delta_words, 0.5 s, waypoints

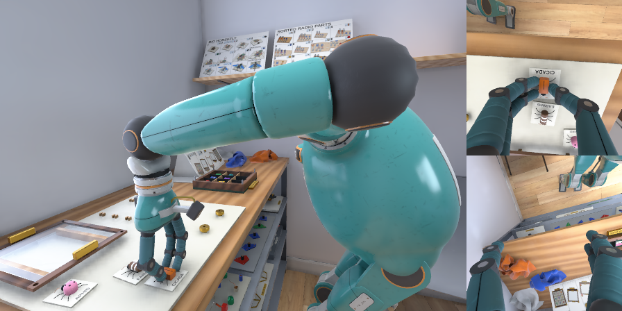R 323 54 1183, 0 100 0, -52 0 -86, 126, tips 0 -75 146, 12 74 147, -12 74 147. L -130 266 375, 2 100 4, -34 4 -94, 13, tips 0 15 146, 12 -16 147, -12 -16 147. Base. Camera 299, -1 17 98, 100 3 0

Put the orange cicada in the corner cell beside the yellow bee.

R right 0 L up 16 close 13t500490496i500508497m500506497 B500500500
